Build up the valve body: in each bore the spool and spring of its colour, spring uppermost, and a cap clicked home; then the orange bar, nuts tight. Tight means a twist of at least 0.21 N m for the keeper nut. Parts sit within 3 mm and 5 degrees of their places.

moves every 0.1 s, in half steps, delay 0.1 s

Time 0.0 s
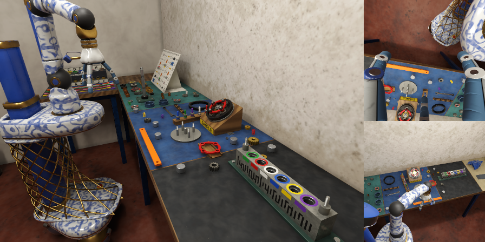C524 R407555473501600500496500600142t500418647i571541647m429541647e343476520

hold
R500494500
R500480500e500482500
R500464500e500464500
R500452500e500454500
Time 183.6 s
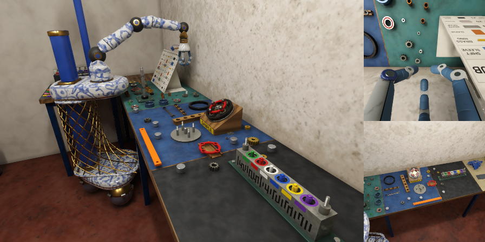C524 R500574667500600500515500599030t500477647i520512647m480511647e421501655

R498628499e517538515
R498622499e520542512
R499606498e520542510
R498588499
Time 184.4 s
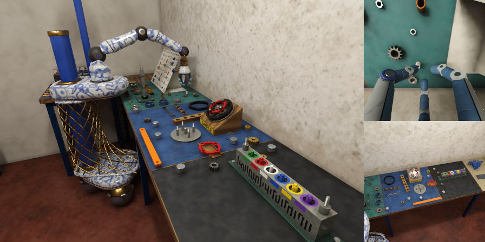C524 R500609667500600500515500599030t500477647i520512647m480511647e427514658

hold
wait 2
R507514489
R515530481
R518542480
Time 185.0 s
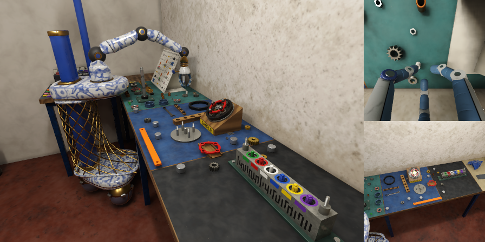C524 R501611666500600500515500599030t500477647i520512647m480511647e429517657

R515544483t500503500i498499500m502499500
R507538489t500503499i497498499m503498499
R503528497t500506498i493496497m507496497
R499514502t500501500i500499500m501500500
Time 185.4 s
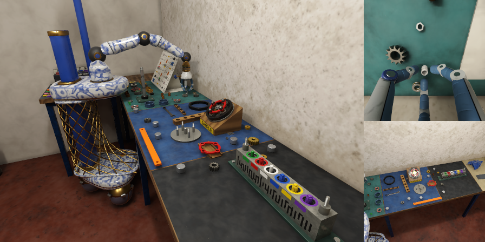C524 R504620663500600500515500599025t500480646i518511646m482510646e431523655

Rt500503499i497498499m503498499
Rt500499501i502501502m498501502
Rt500501500i498499500m502499500
Rt500500501i500500501m500500501
Rt500504501i497498501m503498501
Ri497498501m503498501
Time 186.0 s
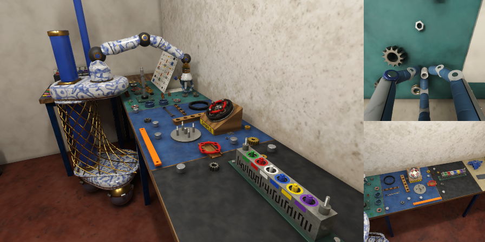C524 R504621663500600500515500599020t500482646i516509646m485509646e431523656

Rt500504500i496498500
Rt500504498i495497497m505497497
Rt500508496i491495495m509495495
Rt500507497
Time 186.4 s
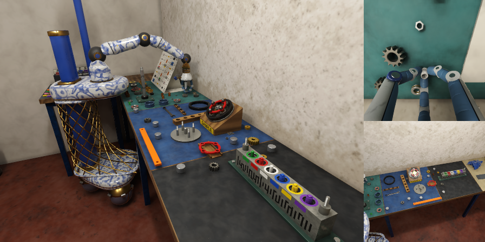C524 R504621663500600500515500599012t500486646i513507646m488507646e431523656

hold
Ri492495496
Rm508496496
Rt500506497
